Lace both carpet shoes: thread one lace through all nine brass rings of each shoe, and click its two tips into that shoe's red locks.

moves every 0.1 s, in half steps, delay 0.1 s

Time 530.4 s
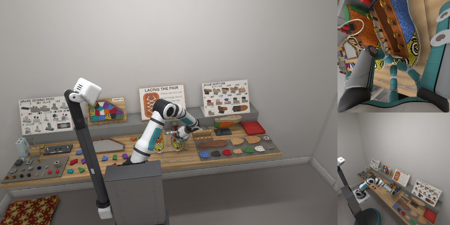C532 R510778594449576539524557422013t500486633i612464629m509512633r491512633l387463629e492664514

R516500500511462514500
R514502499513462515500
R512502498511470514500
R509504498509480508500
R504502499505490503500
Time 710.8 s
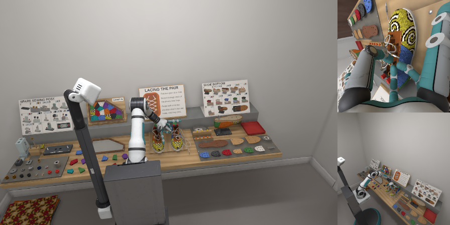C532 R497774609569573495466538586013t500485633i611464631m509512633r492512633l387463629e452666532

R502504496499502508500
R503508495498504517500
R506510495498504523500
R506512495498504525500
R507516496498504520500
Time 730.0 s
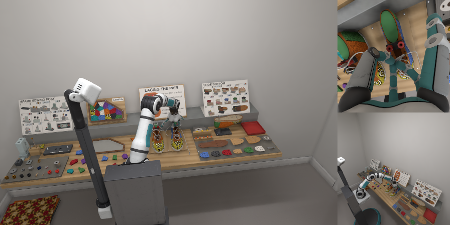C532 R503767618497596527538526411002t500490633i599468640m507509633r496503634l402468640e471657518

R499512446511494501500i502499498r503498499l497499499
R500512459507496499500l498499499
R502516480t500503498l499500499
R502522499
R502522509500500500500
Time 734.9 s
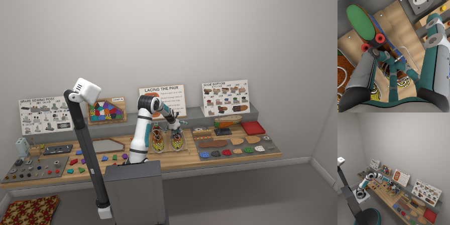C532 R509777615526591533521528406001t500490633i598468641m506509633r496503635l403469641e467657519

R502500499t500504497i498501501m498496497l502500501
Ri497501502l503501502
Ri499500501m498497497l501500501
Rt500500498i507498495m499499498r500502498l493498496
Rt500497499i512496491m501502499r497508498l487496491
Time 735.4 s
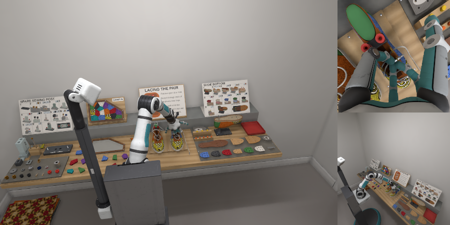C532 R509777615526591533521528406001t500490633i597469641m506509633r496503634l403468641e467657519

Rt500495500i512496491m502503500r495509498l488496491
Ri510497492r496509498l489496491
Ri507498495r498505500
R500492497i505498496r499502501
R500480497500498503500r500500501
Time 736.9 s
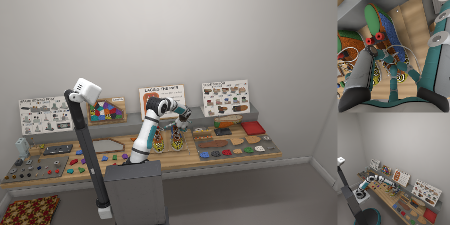C532 R514771613478590537530543415014t500485633i613463629m509512633r491512633l387463629e481660517

R509500498504486523500
R512502498504480530500
R513500500507476536500
R511500501508476538500
R508500501507478533500
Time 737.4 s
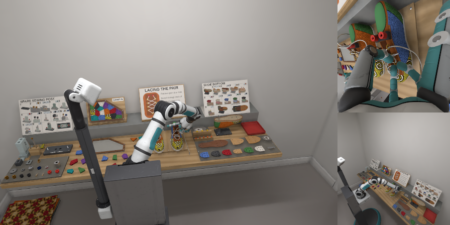C532 R516771613451580535531554422014t500485633i613463629m509512633r491512633l387463629e491669521

R506502498506486523500
R503504497503492513500
R502500499502496506500
R499500498
hold
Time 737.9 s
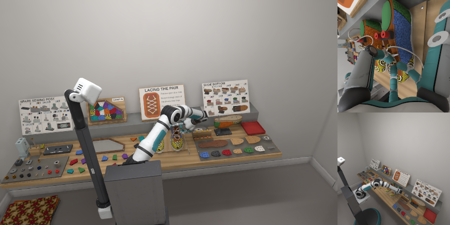C532 R517772613436570532530561427014t500485633i613463629m509512633r491512633l387463629e499680525

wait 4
R496498498
hold
hold
hold
R498504507498500501500
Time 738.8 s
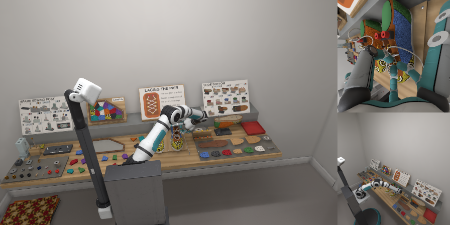C532 R517772613436570532530561427014t500485633i613463629m509512633r491512633l387463629e499680525

R494514515
R490522516498498501500
R488520510
R488518502
R490510500
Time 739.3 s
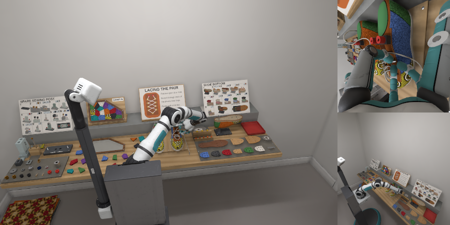C532 R515777617435570531530561426014t500485633i613463629m509512633r491512633l387463629e499684528

R494506499
hold
hold
R497496497t500502500m499499500r501498500
Rt500505500m497496500r503496500
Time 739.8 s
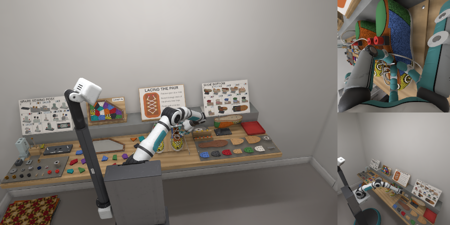C532 R514778617435570531530561426013t500486633i613463629m509512633r492512633l387463629e499685529

Rt500505500r503496500
Rt500505500m497496500r503496500
R499498498t500505500m496496500r504495500
Rt500500499m499500500r504495501
Rt500502498m498498498r502498498
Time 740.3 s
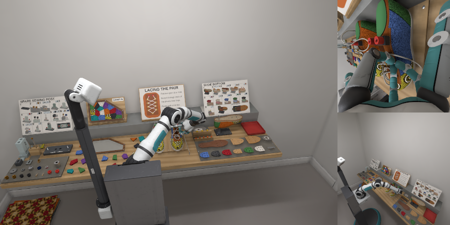C532 R514778617435570531530561426003t500491634i613463629m507508635r494507635l387463629e499685529

Rt500505496i498501502m496496496r504496495l502501502
Rt500508496i495502505m494494495r504495494l506502505
Rt500508495i493502506m494494495r505495494
Ri493502506l506502505
Ri494502505l506502505
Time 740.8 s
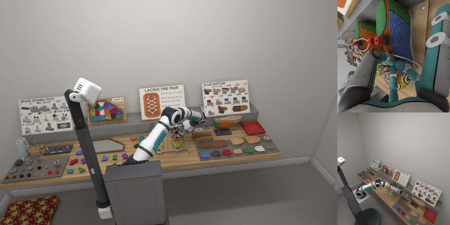C532 R514778617435570531530561426002t500493633i608465634m506508634r494507634l392465633e499685529

Ri494502505l506502505
Ri495502504l506502504
Rl506502504
R499498498l507502504
R507498499500502500500i499500501l507502504
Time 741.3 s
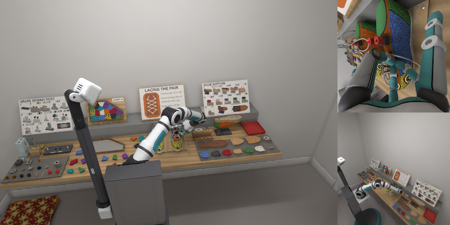C532 R514778617435570531530561426001t500493633i601467639m506508634r494507634l401468640e499685529

R516498500500504500500l507502504
R520494502500506500500l507502503
R517488502
R513476500500502497500
R509460498498502491500
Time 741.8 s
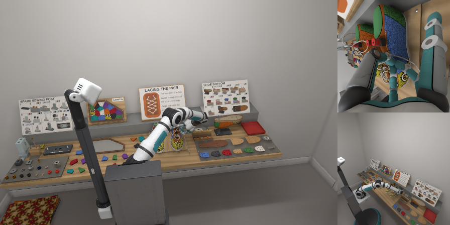C532 R519777618436570533528560425002t500493633i600467640m506508634r494507634l411471645e500685528

R509440498493502479500
R509426498490500466500
R508414501491494455500
R505406503496488449500
R498398504506480441500
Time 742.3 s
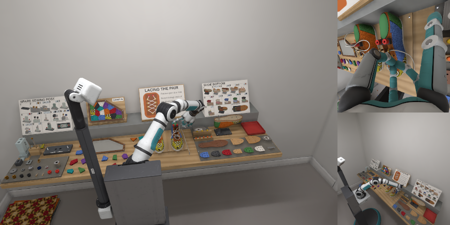C532 R522757618461588527547544424001t500493633i600467640m506508634r494507634l411471645e490670523

R493392504512472436500
R488388505516466435500
R488392505520464437500
R488396505524466441500
R490404503526470447500
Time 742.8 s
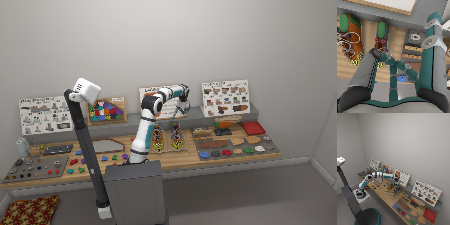C532 R521729620506592538584515448001t500493633i600467640m506508634r494507634l411471645e471651508

R493418504524476457500
R496434501519482466500
R498452501514488476500
R497468500510492481500
R499484498
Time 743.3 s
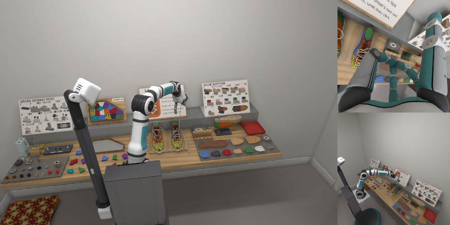C532 R520713622525580554593495463001t500493633i600467640m506508634r494507634l411471645e463644496

R499492498
hold
hold
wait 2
R502498496
R503498495
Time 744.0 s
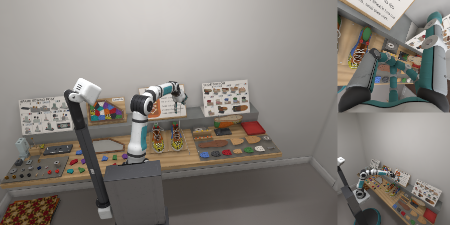C532 R520713622526580555593495464001t500493633i600467640m506508634r494507634l411471645e463644496

hold
hold
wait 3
R500506500493490495500
R500514503487480490500
R499526506480466485500
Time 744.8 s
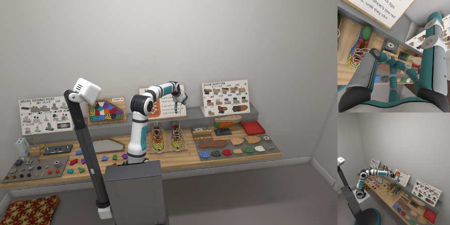C532 R521714622525581553594491468001t500493633i600467640m506508634r494507634l411471645e464645498

R499534508475454482500
R500548513467440478500
R500556516461428475500
R500560518460420476500
R498562517461416481500
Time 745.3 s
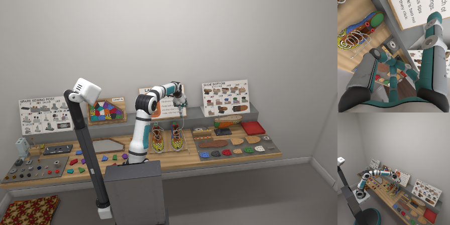C532 R520726625517590539592471525001t500493633i600467640m506508634r494507634l411471645e469652511

R495564519462414479500
R492566522464414475500
R482566525463418468500
R475566529464422463500
R467562532464426457500
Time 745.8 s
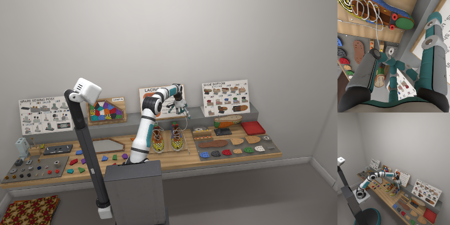C532 R518743630516597519545476586001t500493633i600467640m506508634r494507634l411471645e472663525

R464560532463430455500
R466554528466438458500
R469550526468448464500
R469550523475464474500
R468556521483476483500
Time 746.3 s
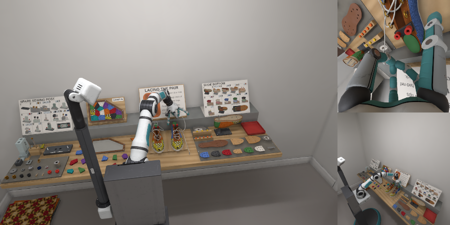C532 R510760639546589504478507597001t500493633i600467640m506508634r494507634l411471645e463678541

R470552514491488492500
R472548507
R474538500
R476532496
R481520495
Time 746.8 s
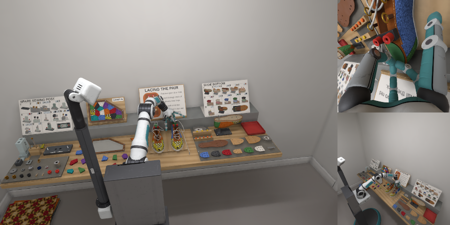C532 R503773642550586502472514595001t500493633i600467640m506508634r494507634l411471645e459684545

R485512497t500504497m496495496r504496496
R492504496t500501499m499498499r501499499
Rt500499500m500501500r500501500
hold
Rt500499499m501501499r500501499
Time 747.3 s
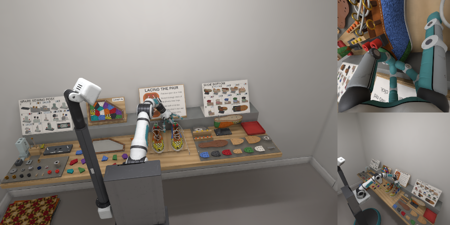C532 R500776642550586503472514595003t500492633i600467640m507508635r493507635l411471645e458685545

Rr499501499
Rt500497499i502500499m502502499r498502499l497499499
Rt500494500i505498496m502503499r498504499l490497495
Ri506498495l487496493
Rm500501500l487496492
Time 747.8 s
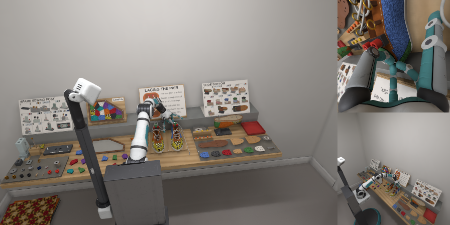C532 R500776642550586503472514595011t500487632i602467638m509511633r491511633l406469642e458685545

R499496498i510497491r500501500l488496492
R495490497l490497492
R492482496l492498494
R493480498502504506500m500500499
R500484500505508512500
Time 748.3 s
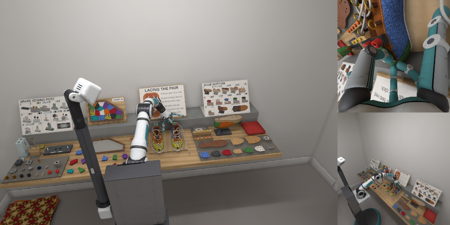C532 R499774642550586502472514595014t500485633i607465634m509512633r491512633l390464632e458684545

R510490500507514521500i505498495
R517496499509520526500
R520496499510522531500
R519496497507524533500
R520494499507524533500i502500498
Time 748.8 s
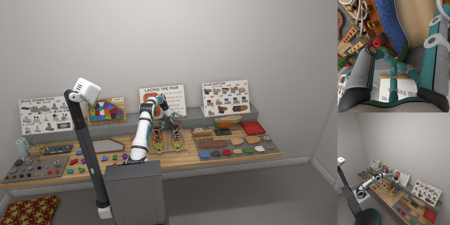C532 R501772642533594502484503599014t500485633i608464633m509512632r491512633l388464630e463683544

R518496500507524533500
R517496499504524533500i505499496
R517496499501524530500
R514498499500520526500
R512498498501514520500
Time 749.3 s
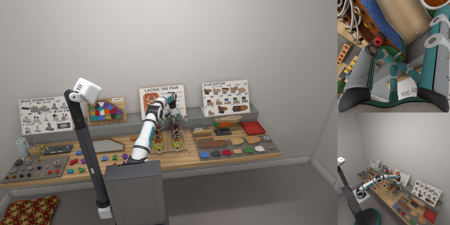C532 R505772642502600502509498600014t500485633i610464632m509512632r491512633l388464630e475691545

hold
R500496497500502503500i502499498
hold
R500498497
hold
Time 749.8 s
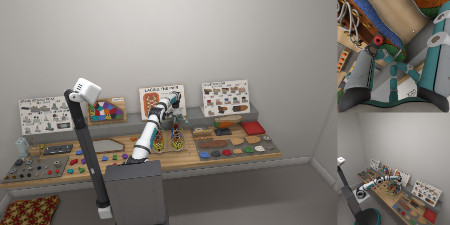C532 R506771642495600502514498599014t500485633i612463630m509512632r491512633l388464630e476692545

hold
hold
hold
R497508497501500502500
R495516497500502503500
R496518495
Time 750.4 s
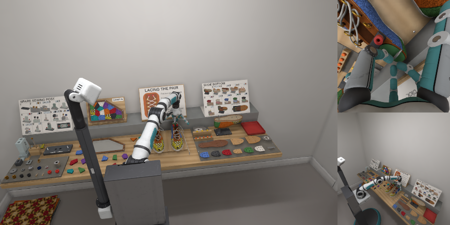C532 R506773642495600502514498599014t500485633i613463629m509512632r491512633l388464630e477693546

R497514497
R499506498
Rt500500501
hold
hold
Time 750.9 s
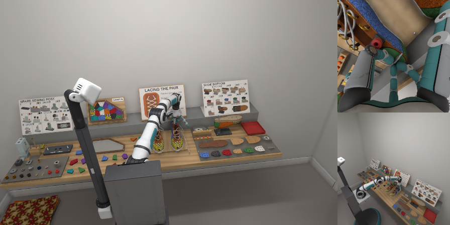C532 R505775642494600502514499599013t500487631i613463629m509512632r491512633l388464630e477694546

Rt500502501m498498500r503497499
Rt500504501m497496500r503496499
Rr503496499
Rt500503501m497496500r503496500
Rt500499501m499500500r503496500
Rt500498501r504495501
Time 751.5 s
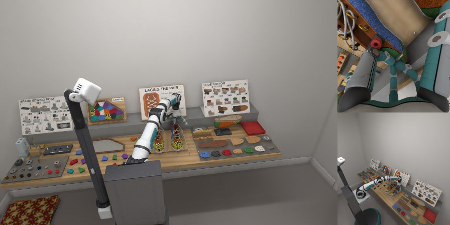C532 R505775642494600502515499599004t500491632i613463629m507509633r493508634l388464630e477694546

Rr505494501
Rr505494500
Rm499500499r505495499
Rt500501499i499500500m498498498r502499498
Rt500504497i498501502m497497497r503498496l503500502
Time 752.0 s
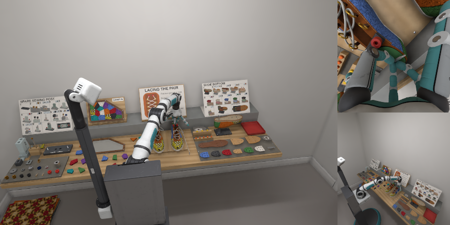C532 R506775643494600502515498599003t500489633i613463629m508509633r496503635l388464630e477694546

Ri494502505m496496497r504497496l506502505
R496498495t500504498i494502505l506502505
R496488495i494502505l506502505
R497478497i494502505l506502505
R500472497i494502505l506502504
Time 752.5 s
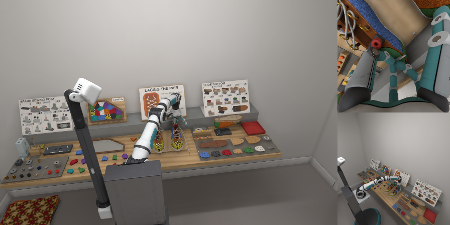C532 R505774642494600502515499599002t500490632i606466635m507508633r496503635l395466636e476693546

R500472497t500499500i508498493m498499499r501500499l492497493
R500474497m496496500
R499480498
Rm495495501
Ri501499499m494494499
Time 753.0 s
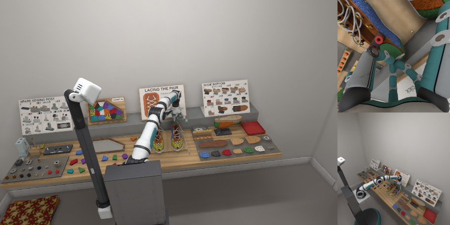C532 R505768642494600502515499599002t500489633i613464629m506507636r494503635l388464630e476692545

Rm494493498l499500499
Rt500502499m496496496r504499498
Rt500504497i495501504m495495494r506498497l504501504
Ri494502505l506502505
Rt500504497i494502505m495495494r506498497l506502505
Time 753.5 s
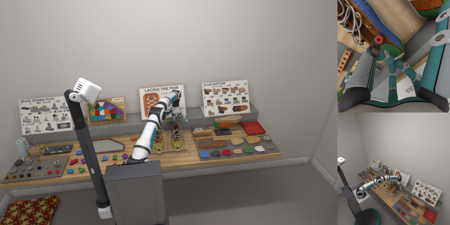C532 R505768642494600502515499599001t500489633i609464632m505506637r494502634l390464632e476692545

Ri494502505l506502505
R502494496i494502505l506502505
R505484496501496502500i494502504l506502504
R507478496503492503500i494502504l506502504
R513482497504488505500i494502504l505502504
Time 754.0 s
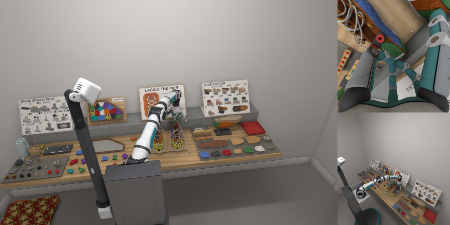C532 R506766642493600503512498599000t500489632i600467639m506506636r495501634l400467639e477691545

R520488496505484506500t500503498i494502504m495495495r505499498l506502504
R523490496505482506500t500502499m496496496r504500499l502501501
R522490495507480505500i501500500l496499497
R523490494509480505500i503499498l496499497
R522492495511480507500i504499497l497499498
